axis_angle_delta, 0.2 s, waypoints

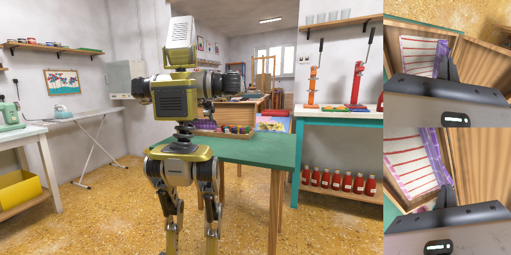R 607 -43 104, 51 -12 -86, 83 -20 52, 2. L 652 148 102, 51 -12 -85, 83 -20 52, 2. Base. Camera -855 -281 399, 94 26 -23, 25 -97 -5

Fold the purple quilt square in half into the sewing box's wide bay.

right position: -1.1 0.2 -1.0; rotation: 0.12 0.99 0.00 0.3; gripper: 0.1
left position: -1.1 0.2 -1.0; rotation: 0.07 0.99 -0.11 0.4; gripper: 0.2
